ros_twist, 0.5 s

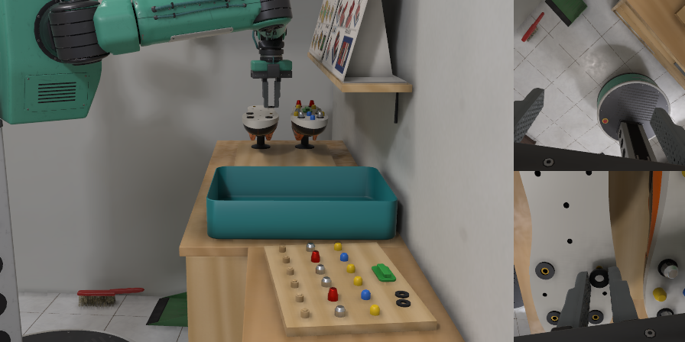R 672 -62 176, 0 0 -100, 91 -42 0, 19. L 552 373 437, 0 0 -100, 0 -100 0, 110. Base. Camera -349 -1545 431, 53 81 -24, 84 -55 0

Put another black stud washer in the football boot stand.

right_twist: {linear: {x: 0.000, y: 0.000, z: -0.018}, angular: {x: 0.00, y: 0.00, z: 0.00}}
right_gripper: {position: 0.000}
left_twist: {linear: {x: 0.000, y: 0.000, z: 0.000}, angular: {x: 0.00, y: 0.00, z: 0.00}}
left_gripper: {position: 0.110}
cmd_vel: {linear: {x: 0.000, y: 0.000}, angular: {z: 0.000}}
